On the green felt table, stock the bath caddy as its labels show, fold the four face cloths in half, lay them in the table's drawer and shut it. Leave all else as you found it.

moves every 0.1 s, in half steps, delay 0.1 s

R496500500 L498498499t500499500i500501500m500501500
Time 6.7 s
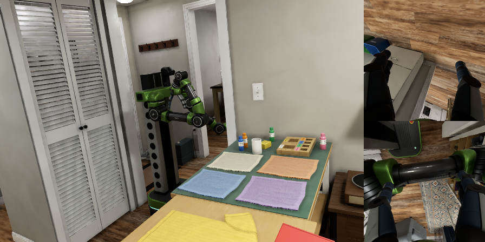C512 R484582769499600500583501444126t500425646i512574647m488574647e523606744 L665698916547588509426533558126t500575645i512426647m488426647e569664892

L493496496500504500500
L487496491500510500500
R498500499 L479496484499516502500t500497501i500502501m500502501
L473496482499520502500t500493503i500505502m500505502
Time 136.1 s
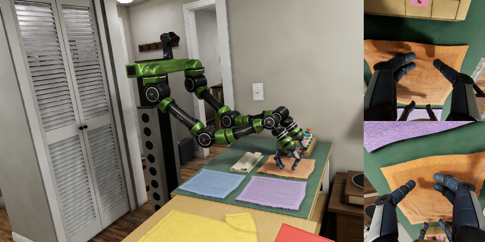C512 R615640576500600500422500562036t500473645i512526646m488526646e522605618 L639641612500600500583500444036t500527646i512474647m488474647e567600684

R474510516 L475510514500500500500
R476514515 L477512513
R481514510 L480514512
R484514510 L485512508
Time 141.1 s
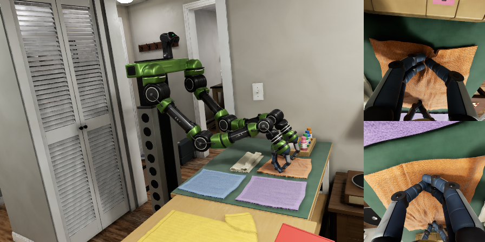C512 R611645580500600500421500562000t500500644i512504646m488504646e518610621 L634644615500600500583500444000t500511646i512494647m488495648e563605687

R502494501500500500500t500476501i500520500m500516500
Ri500521501m500518501
Rt500482501m500516501
hold
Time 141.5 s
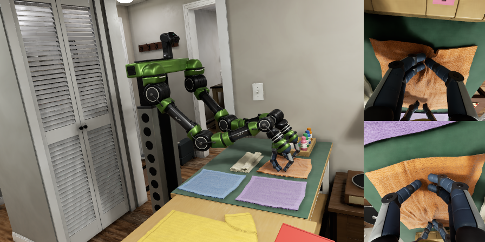C512 R611644580500600499421500561028t500477645i512523647m488521646e519610621 L634644615500600500583500444000t500511646i512494647m488495648e563605687

hold
hold
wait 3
R496504498
R496506498
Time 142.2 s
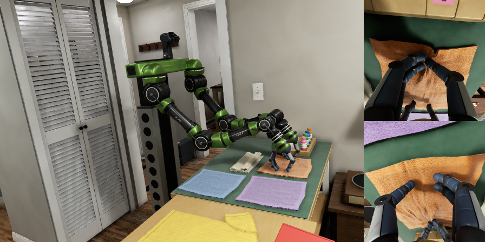C512 R611644580500600499421500562036t500473645i512526647m488526646e519610621 L634644615500600500583500444000t500511646i512494647m488495648e563605687

R496508498
R498508499
R498508499
R498508499
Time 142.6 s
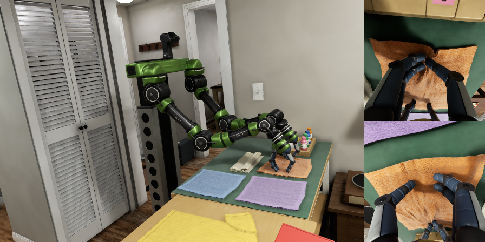C512 R611645580500600499421500562036t500473645i512526647m488526646e518610621 L634644615500600500583500444000t500511646i512494647m488495648e563605687

R498508499
R498508499
R496508498
L498504499
hold
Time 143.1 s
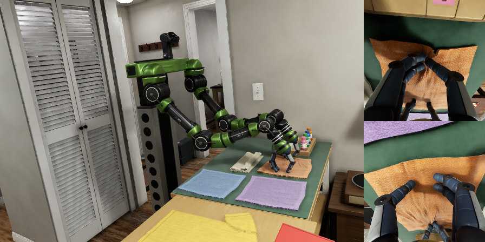C512 R611645580500600499421500561036t500473646i512526646m488526647e518610621 L634644615500600500583500444000t500511646i512494647m488495648e563605687

hold
hold
R497506501
Rt500500501m500500501
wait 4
Rt500506499i500495500m500495500
R498506499
Rt500506500m500494500
Rt500505500i500495500m500494500
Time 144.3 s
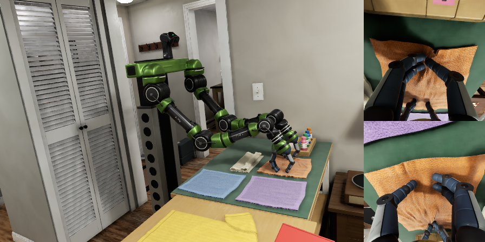C512 R611645580500600500421500561029t500478645i512523647m488524647e518610621 L634644615500600500583500444000t500511646i512494647m488495648e563605687

R496506498t500505500i500495500m500494500
Rt500506500i500495500m500493500
R496504498t500506500i500495500m500493499
Rt500506500i500494500m500493499
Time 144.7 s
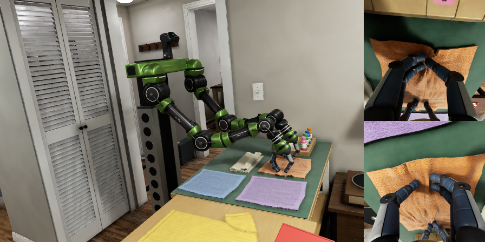C512 R611645580500600500421500561017t500484646i512518647m488518647e518610621 L634644615500600500583500444000t500511646i512494647m488495648e563605687

Rt500506500i500494500m500493500
R498506499t500506500i500494500m500494500
Rt500506500i500494500m500494500
Rt500507499i500494499m500493499
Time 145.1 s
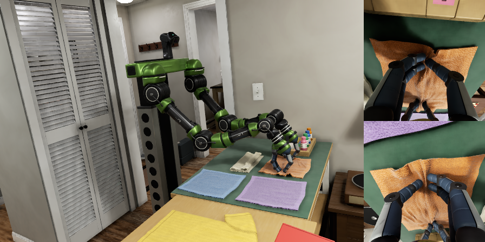C512 R611645580500600500421500561006t500490646i512513647m488514648e518610621 L634644615500600500583500444000t500511646i512494647m488495648e563605687

R496506498t500507499i500493499m500493499
Rt500507499m500492499
Rt500502499i500493499m500497499
R496506498t500507497i500494498m500493497
Rt500516492i500488494m500487494
Rt500523488i500482492m500481492
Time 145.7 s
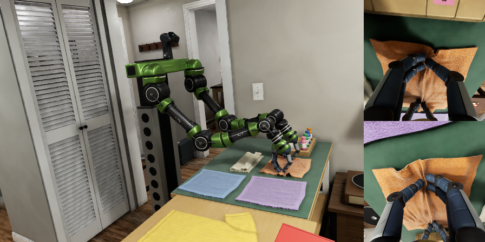C512 R611645580500600500421500561001t500492646i512510647m488511647e518610621 L634644615500600500583500444000t500511646i512494647m488495648e563605687

Rt500524487i500481491m500480491
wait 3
R496496498 L498496499
R496488498 L498488499
R496478498 L498478499
R496468498 L498468499
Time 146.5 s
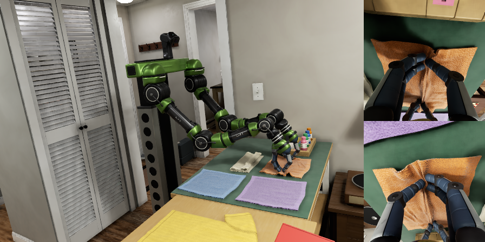C512 R611644580500600500421500562000t500493646i512510647m488511647e519610621 L634643615500600500583500444000t500511646i512495647m488495648e563605687

R497460501 L498460499
R497456501 L498456499
R498452499 L498454499
R496452498 L498452499
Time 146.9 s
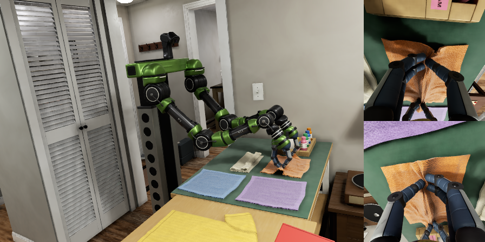C512 R611637580500600499421500562000t500493646i512510647m488511647e520608620 L634637615500600500583500444000t500511646i512495647m488495648e564604686

R497450496 L498450499
R499448497 L499450497
R502446496 L503448495
R505448496 L505450494
